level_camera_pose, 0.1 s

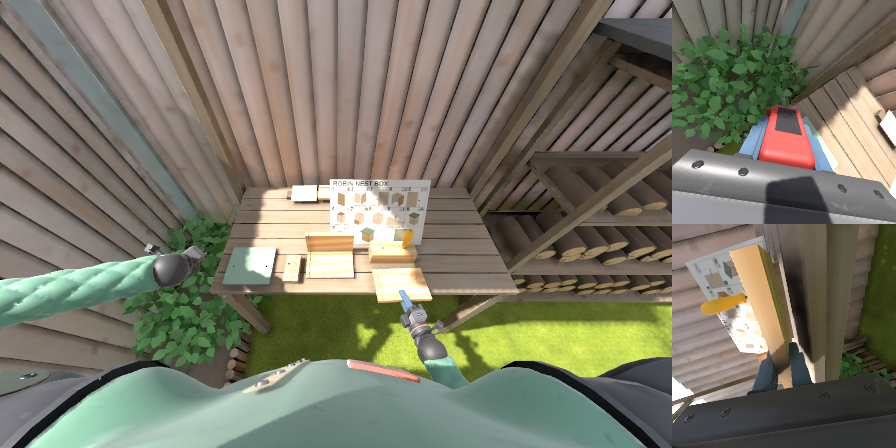R 253 839 313, -25 16 95, 1 99 -16, 16. L -492 687 383, -31 76 58, 72 -21 66, 42. Base. Head 0 52. Camera 1644, 0 79 62, 100 0 0
R563710328475516595501599484016 L377672346469576558572479566042 B500500500 E500500

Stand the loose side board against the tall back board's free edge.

R563703326468535588503593463000 L384675345462559572574473562032
